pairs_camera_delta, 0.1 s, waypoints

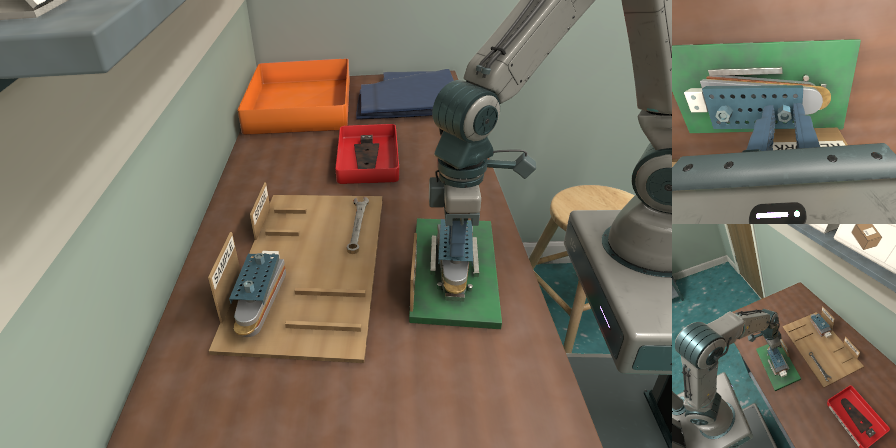R 190 31 860, 7 82 57, -11 58 -81, 21. Base. Camera 617, -7 -81 -58

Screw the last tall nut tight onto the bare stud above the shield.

position x=+1 y=+0 z=+0 rotation rx=+0.0 ry=-0.2 rz=-0.1 grip=-14 | base forward=+0 left=+0 turn_left=+0.0
